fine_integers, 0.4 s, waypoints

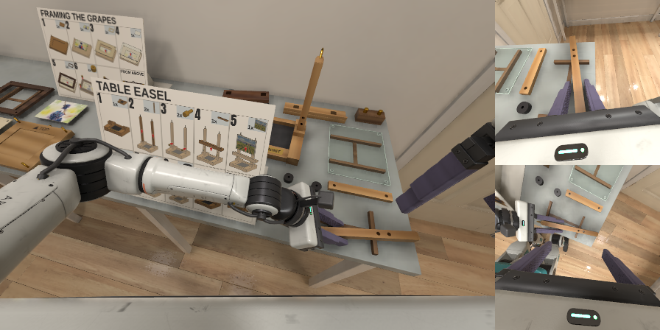R 275 -309 237, 0 0 -100, 0 -100 0, 128. L 300 -223 20, -5 -75 -66, -100 6 0, 34. Base. Head 0 54. Camera 143 0 515, 59 0 -81, 0 -100 0
27537,-30861,23726,31384,58,-4,12800,29969,-22305,2033,16572,-17599,7472,3409,0,0,0,-45,9401

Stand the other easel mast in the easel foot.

27540,-30871,23722,31418,-3,2,12800,30005,-20766,2110,15861,-16834,8227,3409,-5,-6,-3,-44,9401
